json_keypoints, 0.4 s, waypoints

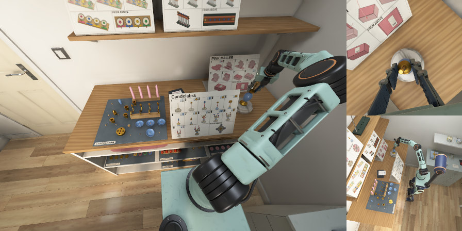R 560 -502 179, 30 -17 -94, -47 -88 1, 34. Base. Head -7 53. Camera -6 126 713, 60 -7 -80, -11 -99 0
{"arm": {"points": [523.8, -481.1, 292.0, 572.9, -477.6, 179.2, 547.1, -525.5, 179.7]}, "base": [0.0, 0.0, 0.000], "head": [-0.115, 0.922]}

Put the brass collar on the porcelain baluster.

{"arm": {"points": [523.0, -480.0, 289.0, 576.0, -469.1, 176.2, 542.3, -531.8, 176.7]}, "base": [0.0, -0.2, 0.000]}
